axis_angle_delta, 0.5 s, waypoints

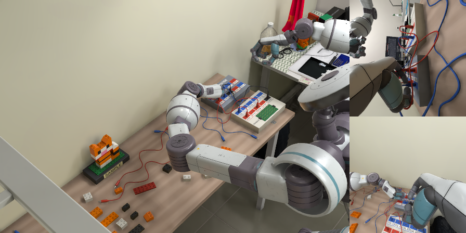R 636 -399 272, 0 57 -82, 100 1 0, 6, tips 24 39 134, 26 78 135, 9 54 92. L 823 -285 67, 51 -61 -61, 70 70 -12, 4, tips 24 -40 133, 27 -75 135, 9 -54 92. Camera -244 1157 1560, 50 -54 -68, -74 -67 -1

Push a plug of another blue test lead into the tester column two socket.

right position: 0.0 0.0 0.0; gripper: 0.6; thumb: 0.0 0.0 0.0; index: -0.1 -0.1 0.0; middle: 0.0 0.0 0.0
left position: 0.1 -0.2 0.5; gripper: 0.1; thumb: 0.0 -0.7 0.0; index: 0.1 0.8 0.1; middle: 0.0 0.0 0.1
